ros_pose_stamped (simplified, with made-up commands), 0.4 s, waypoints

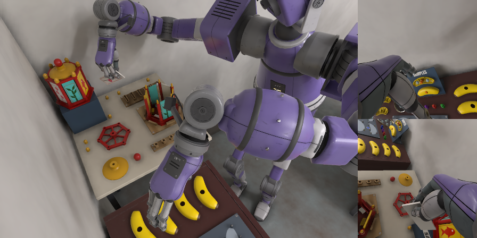R 335 -504 1048, -10 -5 -99, 93 36 -11, 0, tips 15 41 124, 24 53 125, 7 54 125, -10 43 56. L 605 -7 1115, 0 0 -100, -100 0 0, 96, tips 15 12 123, 21 -106 124, 4 -106 125, -13 -107 122. Base. Camera 757 188 1632, -48 -46 -75, -62 78 -8
right_pose: {position: {x: 0.3354, y: -0.5042, z: 1.0479}, orientation: {x: -0.564, y: -0.824, z: 0.050, w: 0.028}}
right_gripper: {position: 0.0000}
right_thumb: {thumb_x: 0.0145, thumb_y: 0.0415, thumb_z: 0.1241}
right_index: {index_x: 0.0235, index_y: 0.0530, index_z: 0.1253}
right_middle: {middle_x: 0.0065, middle_y: 0.0543, middle_z: 0.1249}
right_ring: {ring_x: -0.0101, ring_y: 0.0428, ring_z: 0.0558}
left_pose: {position: {x: 0.6049, y: -0.0072, z: 1.1150}, orientation: {x: -0.708, y: 0.706, z: -0.002, w: 0.000}}
left_gripper: {position: 0.0960}
left_thumb: {thumb_x: 0.0151, thumb_y: 0.0120, thumb_z: 0.1231}
left_index: {index_x: 0.0211, index_y: -0.1057, index_z: 0.1242}
left_middle: {middle_x: 0.0040, middle_y: -0.1062, middle_z: 0.1253}
left_ring: {ring_x: -0.0126, ring_y: -0.1069, ring_z: 0.1215}
base: {forward: 0.0000, left: 0.0000, turn_left: 0.000}

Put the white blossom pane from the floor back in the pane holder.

right_pose: {position: {x: 0.3368, y: -0.5087, z: 1.0072}, orientation: {x: -0.346, y: -0.935, z: 0.070, w: 0.039}}
right_gripper: {position: 0.0002}
right_thumb: {thumb_x: 0.0233, thumb_y: 0.0846, thumb_z: 0.0970}
right_index: {index_x: 0.0171, index_y: 0.0271, index_z: 0.1104}
right_middle: {middle_x: 0.0040, middle_y: 0.0314, middle_z: 0.1098}
right_ring: {ring_x: -0.0100, ring_y: 0.0428, ring_z: 0.0557}
left_pose: {position: {x: 0.6048, y: -0.0071, z: 1.1150}, orientation: {x: -0.708, y: 0.706, z: -0.002, w: 0.000}}
base: {forward: -0.0002, left: 0.0001, turn_left: 0.000}
